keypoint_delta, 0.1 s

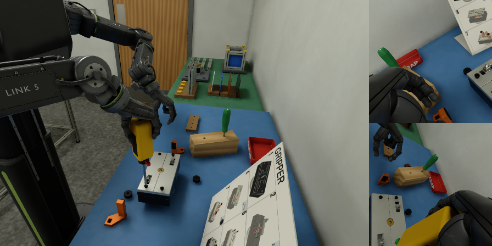R -102 307 446, 2 100 -3, 81 0 59, 36, tips 11 14 104, 18 62 105, 4 63 105, -10 64 102, -23 58 92. L -68 412 698, -4 97 -25, -99 0 15, 28, tips 13 -19 105, 20 -59 105, 5 -59 106, -8 -34 56, -18 -33 50. Base. Camera 570, 1 51 86, 100 -3 0

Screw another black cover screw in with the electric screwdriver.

R500508500512499508487500490t503533489i500484495m500490497r500494499l500500500 L500500500496500501504501499t500500500i500500500m500500500r500500499l500500500 B500500500
